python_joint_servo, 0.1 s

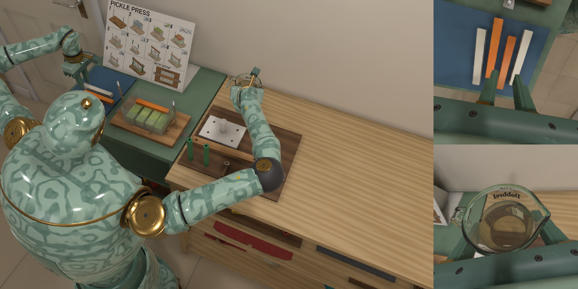R joints 120 43 -110 92 -115 39 26, 699 -176 205, 73 36 -58, 44 -90 0, 85. L joints 137 77 -119 110 -118 114 -87, 433 416 132, -1 0 -100, -99 -16 1, 25. Torso joints 260. Base. Camera -149 -571 1123, 51 31 -81, 55 -84 2
right.servo_j([2.103, 0.755, -1.915, 1.605, -2.011, 0.686, 0.455])
right.gripper.move(0.085)
left.servo_j([2.384, 1.347, -2.075, 1.923, -2.066, 1.992, -1.523])
left.gripper.move(0.025)
torso.move(0.260)
base.move(0.000, 0.000, 0.000)

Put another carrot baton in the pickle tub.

right.servo_j([2.104, 0.757, -1.914, 1.608, -2.014, 0.686, 0.459])
right.gripper.move(0.075)
left.servo_j([2.383, 1.367, -2.083, 1.923, -2.085, 1.994, -1.541])
